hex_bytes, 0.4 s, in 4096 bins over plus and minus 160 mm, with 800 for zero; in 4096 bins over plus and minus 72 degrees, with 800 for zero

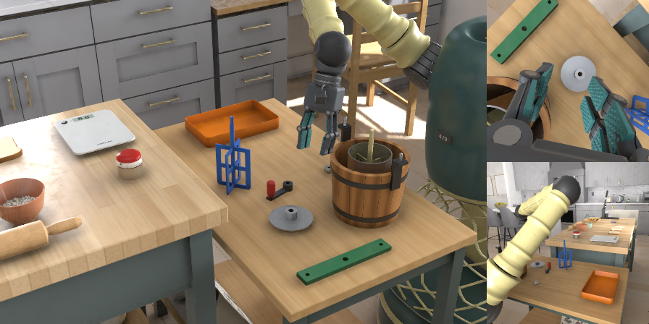R 157 786 1428, -17 95 -27, -84 0 54, 50. Camera 1010, -1 50 86, 100 2 0

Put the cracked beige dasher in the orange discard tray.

64953C4A781A8007A18E5
